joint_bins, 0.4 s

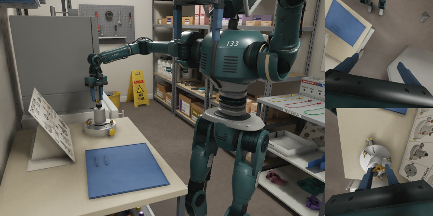R joints 87 93 -98 85 -88 78 -96, 343 -602 203, 2 1 -100, 100 -4 2, 35. L joints 139 18 -128 55 -43 103 -153, 520 190 564, 0 0 -100, 0 100 0, 110. Torso joints 494. Base. Camera 1070 621 594, -67 -67 -31, -71 71 0

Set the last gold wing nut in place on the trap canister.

143 135 92 82 142 110 30 54 128 128 128 128 128 128 128 255 128 128 128 128
